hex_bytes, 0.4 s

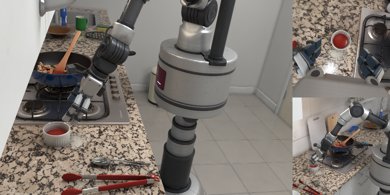R -192 523 892, -49 87 -5, -11 -1 99, 120. Camera 633, 5 44 90, 99 -11 0

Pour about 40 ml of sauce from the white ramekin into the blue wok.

8077F784F80D7ED80B005
